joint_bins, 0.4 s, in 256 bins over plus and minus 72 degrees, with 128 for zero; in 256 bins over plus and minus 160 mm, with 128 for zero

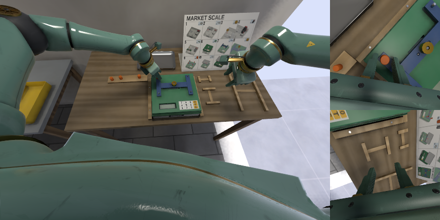R joints 105 46 -110 111 -129 77 -57, 515 -204 188, 34 3 -94, 91 26 33, 44. L joints 95 35 -114 93 -113 52 4, 550 135 108, 28 -26 -92, -71 -70 -1, 32. Torso joints 354. Base. Camera 122 12 570, 44 8 -90, 19 -98 0

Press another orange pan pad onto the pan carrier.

128 128 128 128 128 128 128 102 132 135 128 133 130 131 125 74 128 128 128 128
